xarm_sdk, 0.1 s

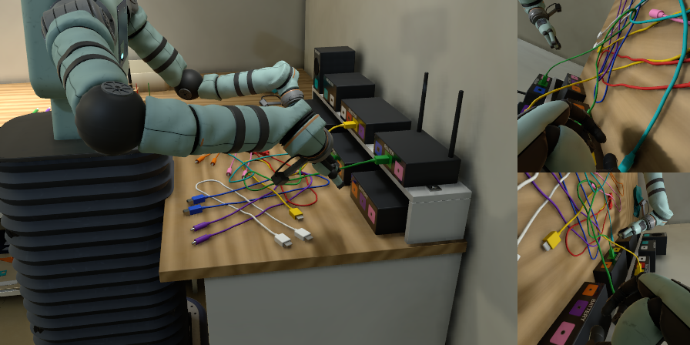R 503 -346 120, 61 -6 -79, 9 100 0, 7, tips 15 25 91, 15 54 92, 5 36 62. L 535 62 34, 29 -10 -95, 0 99 -10, 8, tips 14 -25 90, 15 -54 92, 5 -36 63. Base. Camera 233 -1137 531, 13 90 -43, 99 -15 -2
right.set_servo_cartesian([502.9, -346.1, 120.3, -179.7, 37.8, 174.9])
right.set_gripper_position(78)
right.move_thumb(14.7, 25.3, 90.7)
right.move_index(14.6, 54.3, 91.7)
right.move_middle(5.2, 36.4, 62.4)
left.set_servo_cartesian([534.6, 62.0, 33.6, -173.7, 16.9, -178.2])
left.set_gripper_position(81)
left.move_thumb(14.3, -25.1, 90.5)
left.move_index(14.8, -54.4, 91.8)
left.move_middle(5.3, -36.3, 62.5)
base.move(0.0, 0.0, 0.0)

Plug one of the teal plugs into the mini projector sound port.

right.set_servo_cartesian([502.9, -345.9, 120.3, -179.6, 37.8, 175.0])
right.set_gripper_position(77)
right.move_thumb(14.7, 24.9, 90.4)
right.move_index(14.4, 54.2, 91.8)
right.move_middle(5.2, 36.6, 61.9)
left.set_servo_cartesian([535.3, 62.2, 17.0, -174.0, 17.4, -177.3])
left.move_index(14.4, -54.9, 91.9)
left.move_middle(5.3, -36.4, 62.7)
